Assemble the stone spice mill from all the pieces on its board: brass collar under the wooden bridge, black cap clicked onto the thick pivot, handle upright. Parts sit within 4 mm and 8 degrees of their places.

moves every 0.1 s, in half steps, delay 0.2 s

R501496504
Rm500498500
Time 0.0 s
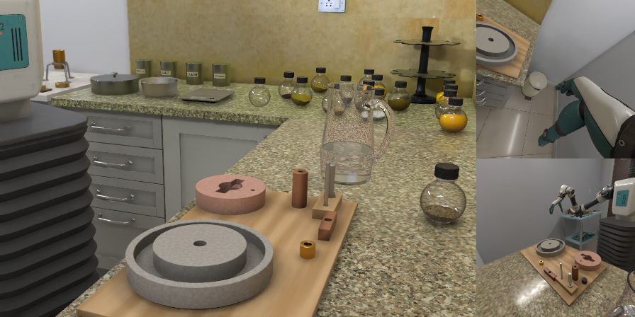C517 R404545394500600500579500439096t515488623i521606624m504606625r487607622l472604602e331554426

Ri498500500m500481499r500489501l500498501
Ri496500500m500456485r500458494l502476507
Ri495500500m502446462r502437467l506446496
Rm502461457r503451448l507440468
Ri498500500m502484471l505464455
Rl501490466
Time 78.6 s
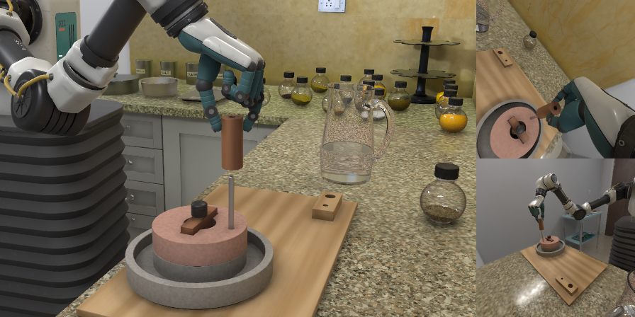C517 R499540420500600500600500505013t515527624i515566625m506545563r490542556l478541551e426540455

hold
hold
R498500500
R500504500502500500500
R500508500502500501500
R500508500
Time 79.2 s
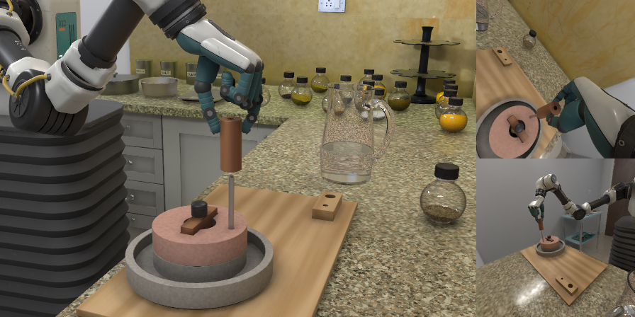C517 R498540420500600500600500505013t515527624i515566625m506545563r490542556l478541551e426540455

R499506502
R499506502
R499506502
R499506502
hold
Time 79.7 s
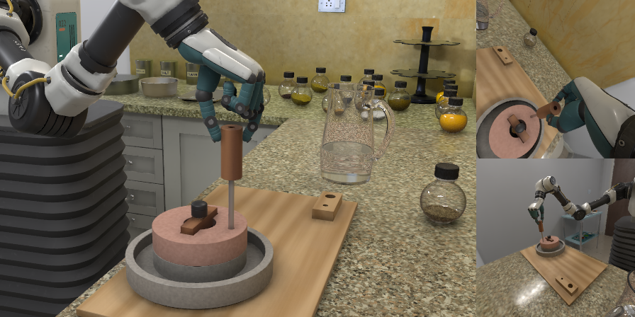C517 R499543419499600501600501505013t515527624i515566625m506545563r490542556l478541551e425541455

hold
hold
R497512505
R497528505
R497542503
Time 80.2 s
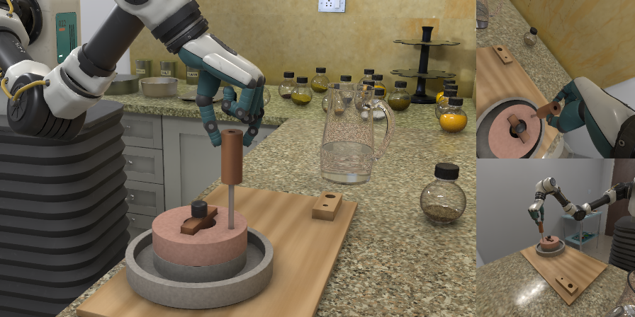C517 R499545419499600501600501505013t515527624i515566625m506545563r490542556l478541551e425542455

R499546502
R499548502
R499546504
R499540504
R497532505
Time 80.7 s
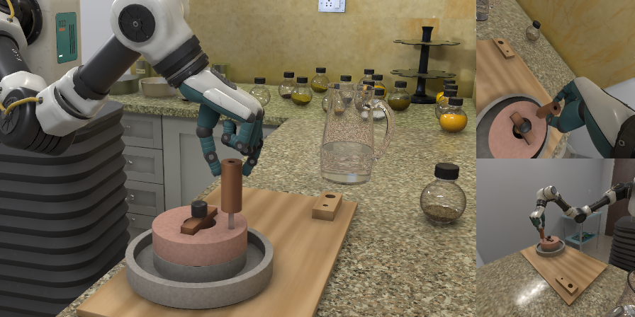C517 R499556419499600501600501505013t515527624i515566625m506545563r490542556l478541551e421548455

R499516502
hold
R499496502
hold
hold
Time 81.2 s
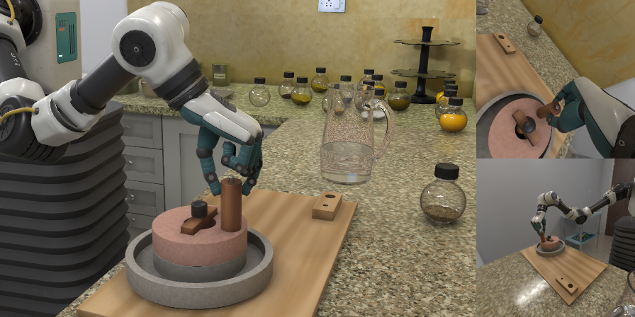C517 R499562419499600501600501505013t515527624i515566625m506545563r490542556l478541551e418551456

Rt500506499i500495499
R499492502t499500500i500499500
R499486502t500498500i500502500
R499474502t500496500i500504500
R497454503t500496500i500504500
R491434506t500498500i500502500m500499502r500499501l500499501
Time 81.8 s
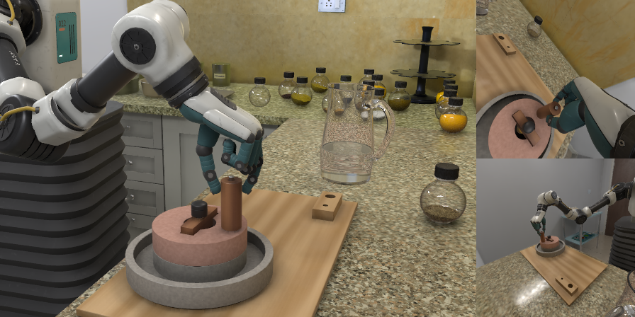C517 R499560419499600501600501505017t515525624i515568625m507545563r490542556l478541551e419550456

R470426513t500491500i500509500m500499505r500497503l500499504
R446430522m500500506r500499506l500499503
R424440527m500500506r500499505l501499506
R420446528m500500505l501499504
R432454525m500499505r500500502l501499504
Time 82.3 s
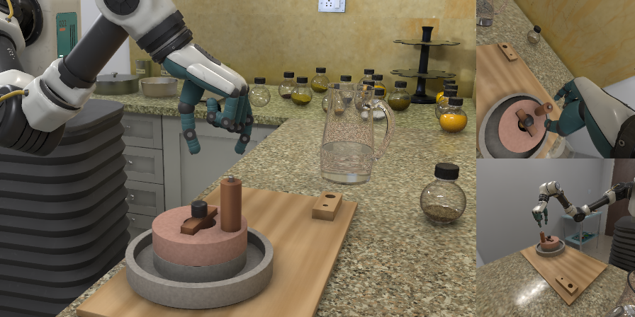C517 R492546422500600501600500505031t515516625i515578626m507545568r490540561l478540555e417547452

R453462520r500500502
R477478514r500500502
R492490508r500500502
hold
hold
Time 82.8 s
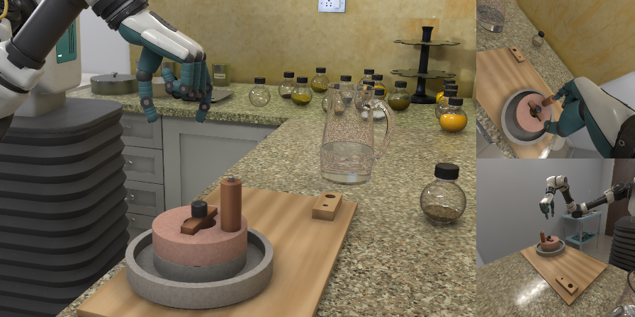C517 R480538426499600501600501505032t515514624i515579625m506544574r490540565l479539559e401543443

hold
hold
hold
hold
hold
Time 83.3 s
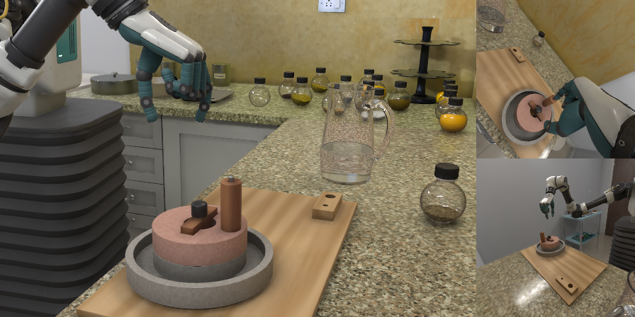C517 R480538426499600501600501505032t515514624i515579625m506544574r490540565l479539560e401542443

hold
hold
hold
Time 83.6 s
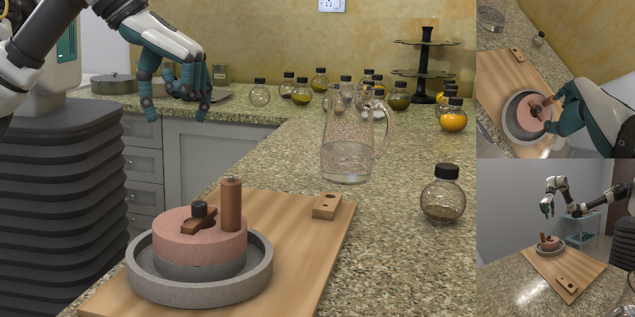C517 R480538426499600501600501505032t515514624i515579625m506544574r490540565l479539560e401542443

R499496502
done
